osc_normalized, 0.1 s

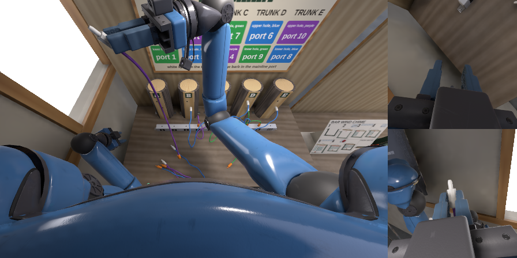R 347 142 1606, -51 86 0, 86 51 0, 14. L 373 382 1119, 49 1 -87, -74 -53 -42, 36. Base. Head 0 62. Camera 95 0 1738, 47 0 -88, 0 -100 0

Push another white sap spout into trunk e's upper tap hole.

[0.000, 0.000, 0.000, 0.000, 0.000, 0.000, 1.00, 0.000, 0.000, 0.000, 0.000, 0.000, 0.000, 0.23, 0.000, 0.000, 0.000, 0.000, 0.000]
